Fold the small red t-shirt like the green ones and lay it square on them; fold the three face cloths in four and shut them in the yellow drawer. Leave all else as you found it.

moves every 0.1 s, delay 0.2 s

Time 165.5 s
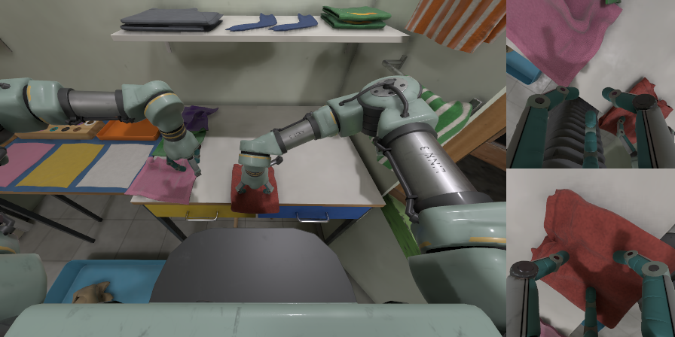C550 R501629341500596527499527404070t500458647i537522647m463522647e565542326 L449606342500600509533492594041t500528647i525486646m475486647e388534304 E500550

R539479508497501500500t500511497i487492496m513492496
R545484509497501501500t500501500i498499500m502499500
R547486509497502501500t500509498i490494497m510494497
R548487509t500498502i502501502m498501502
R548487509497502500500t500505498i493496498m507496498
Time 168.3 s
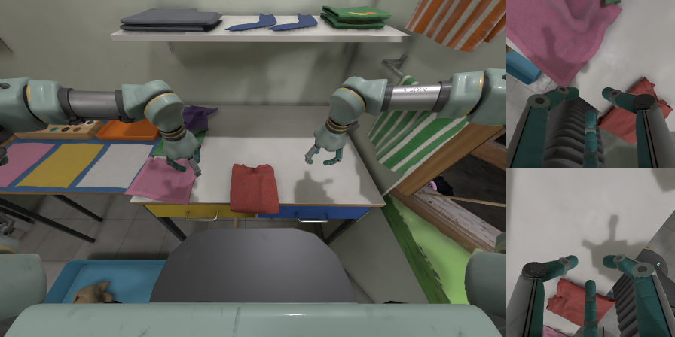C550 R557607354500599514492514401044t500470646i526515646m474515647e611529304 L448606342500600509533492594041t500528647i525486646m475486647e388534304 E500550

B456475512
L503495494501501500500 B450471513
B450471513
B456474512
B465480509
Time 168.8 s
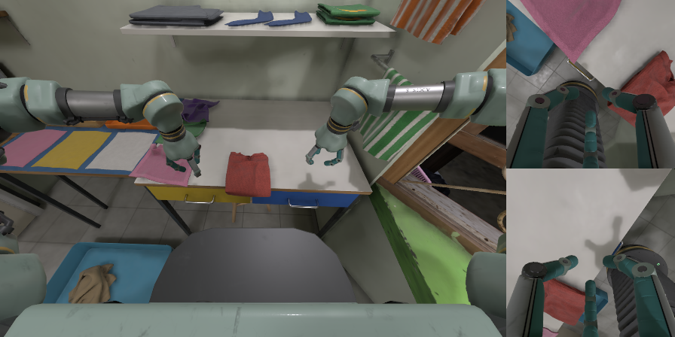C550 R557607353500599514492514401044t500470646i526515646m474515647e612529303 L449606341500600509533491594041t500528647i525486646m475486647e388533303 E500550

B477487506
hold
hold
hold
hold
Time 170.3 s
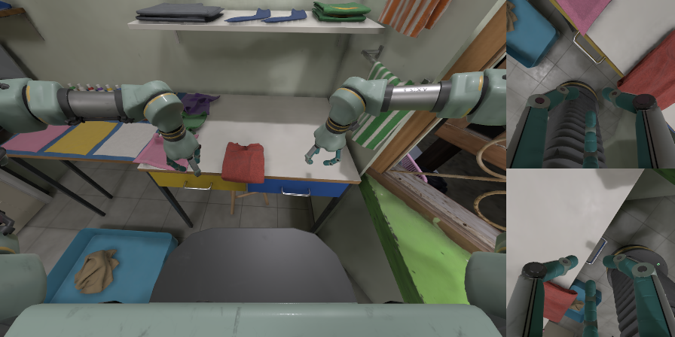C550 R557607354500599514492514401044t500470646i526515646m474515647e611529304 L448606342500600509534492594041t500528647i525486646m475486647e387534304 E500550

L508498498502514502500t500524500i522487500m479488500
L510498498502518503500t500519500m483490500
L511497498503520504500
L511497498503520504500
L511497497503520503500i502499500
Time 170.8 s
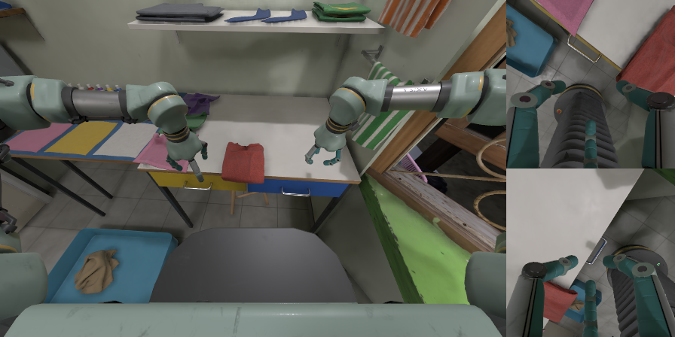C550 R557607354500599514492514401044t500470646i526515646m474515647e611529304 L451606341499599511550491586088t500553647i545474647m455474647e389533305 E500550

L511498497502521503500
L511498497502521503500
L511497497503520503500
L511497497503520503500
L511497497503520503500
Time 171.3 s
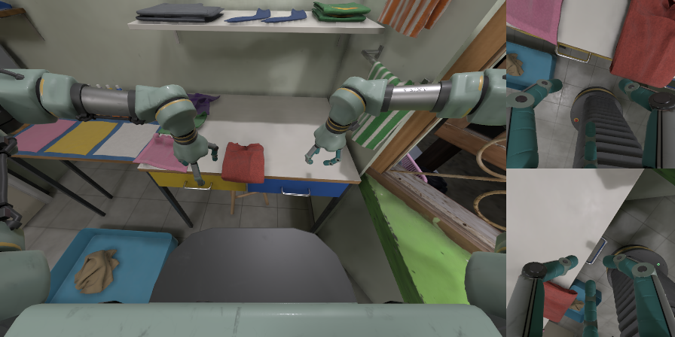C550 R557607354500599514492514401044t500470646i526515646m474515647e611529304 L456605341498599516576491565094t500555647i548472646m453473647e393530307 E500550

L511498497502520504500
L511498497503520504500
L511497497503520504500
L511497497503521503500
L510497497502521503500
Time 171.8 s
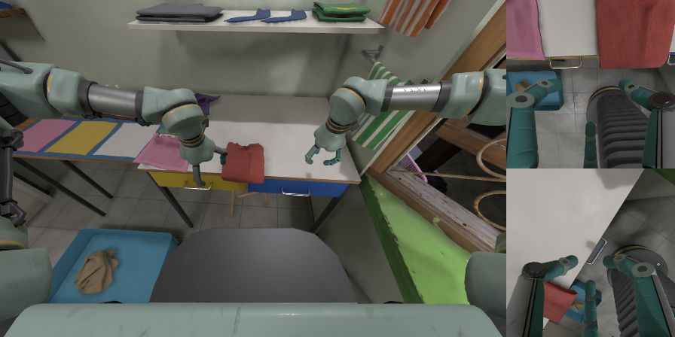C550 R557607354500599514492514401044t500470646i526515646m474515647e611529304 L461605340498598520591494540094t500555647i548472646m453473647e397527309 E500550

L510498497502520503500
L511498498502520503500
L511499498503520504500
L511501499503519506500
L512502499503518509500
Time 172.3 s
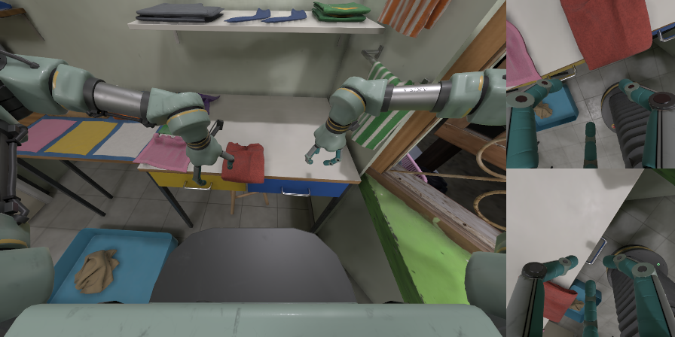C550 R557607354500599514492514401044t500470646i526515646m474515647e611529304 L467604340500597525600498505094t500555647i548472646m453473647e401525311 E500550

L512504500502516512500
L513505500502516513500
L513506500503515513500
L513506500503516513500
L512506500503516513500
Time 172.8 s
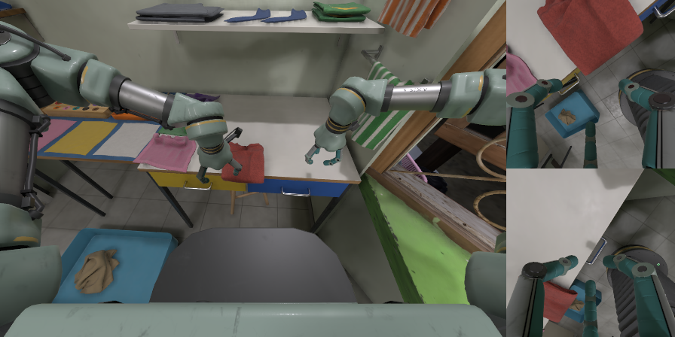C550 R557607354500599514492514401044t500470646i526515646m474515647e611529304 L472606340492595529596515478094t500555647i548472646m453473647e411521315 E500550

L512506500503516513500
L512506500503516513500
L512506500502515513500
L512506500502515513500
L512507500503516513500
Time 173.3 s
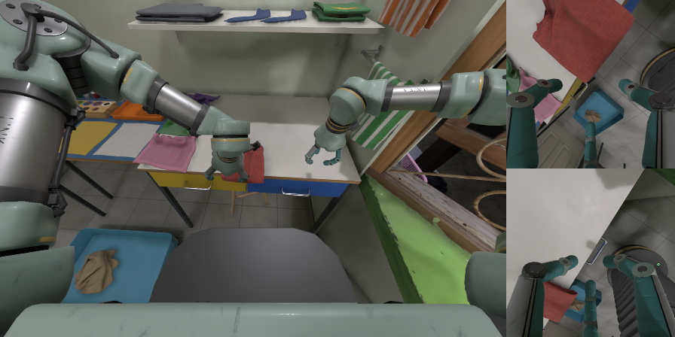C550 R557607354500599514492514401044t500470646i526515646m474515647e611529304 L478609341481591537582535456094t500555647i548472646m453473647e428518319 E500550

L512507500503516513500
L512507500503516513500
L512506500503516513500
L512506500503516513500
L511506500503516513500
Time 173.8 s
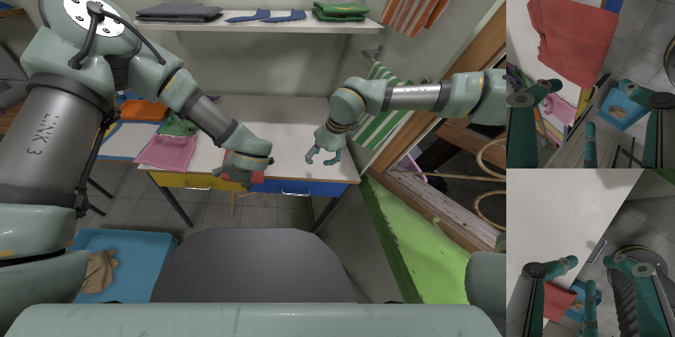C550 R557607354500599514492514401044t500470646i526515646m474515647e610529304 L483613342472584546560553440094t500555647i548472646m453473647e445516320 E500550

L511507500502516513500
L511507500502516513500
L511507500503515513500
L511506500503515513500e527511498
L511506500503515513500e521515500
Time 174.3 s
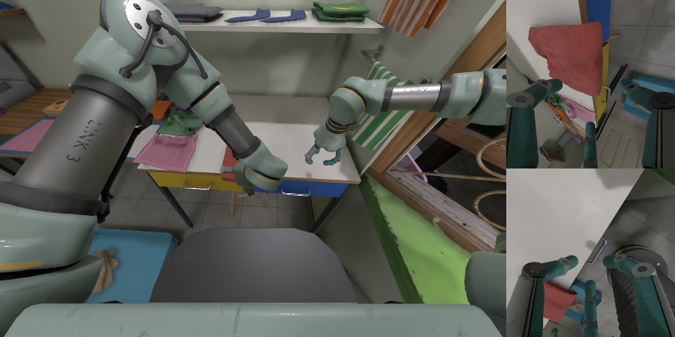C550 R556607354500599514492514401044t500470646i526515646m474515647e610529304 L489616343468576557530565430094t500555647i548472646m453473647e462516319 E500550

L510506500502515511500e514518502
L509505500502513510500e511516502
L506503500502509507500e507513502
L504502499501506505500e504511502
Le500506502
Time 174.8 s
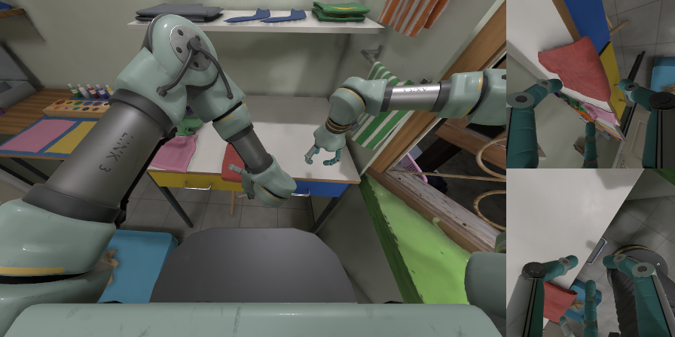C550 R556607354500599514492514401044t500470646i526515646m474515647e610529304 L493619343469568566502570429094t500555647i548472646m453473647e472522318 E500550

hold
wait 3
L498499499
hold
hold
hold
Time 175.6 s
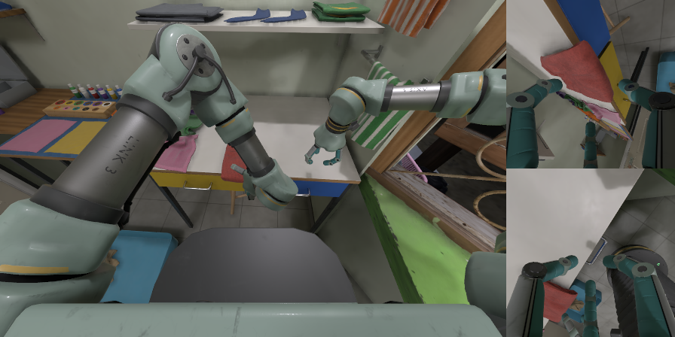C550 R556607354500599514492514401044t500470646i526515646m474515647e610529304 L494619343469567568497571429094t500555647i548472646m453473647e473524318 E500550

L497501501
L495504503
L493509506
L492511507
L492513508
L492512508
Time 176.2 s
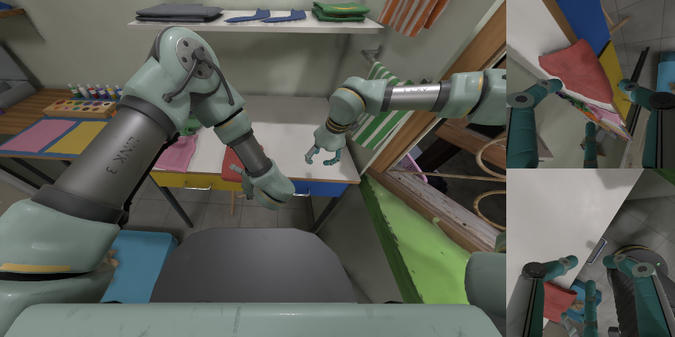C550 R556607354499599514492514401044t500470646i526515646m474515647e610529304 L493621345469567568497571429094t500555647i548472646m453473647e472525319 E500550

L493512509
L493512510
L494512511
L495512511
L496510511
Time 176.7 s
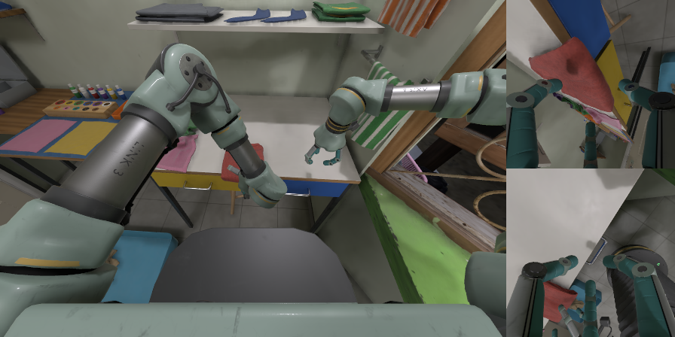C550 R556607354499599514492514401044t500470646i526515646m474515647e610529304 L490627349469567568497571429094t500555647i548472646m453473647e470530321 E500550

L496508512
L496505512
L497502512
L498500509
L499500506
